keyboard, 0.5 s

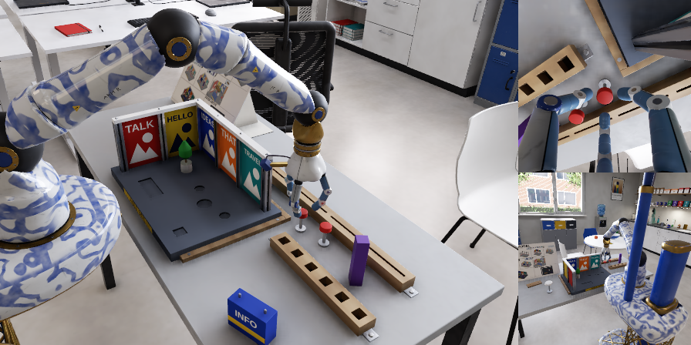R 116 659 893, 1 100 0, 45 0 89, 42, tips 0 -28 146, 26 15 146, -25 15 146. Base. Camera 735, 1 54 84, 100 -2 0

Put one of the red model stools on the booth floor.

> f15 x15 thumb 0 9 0 index -4 -3 0 middle 6 -4 0
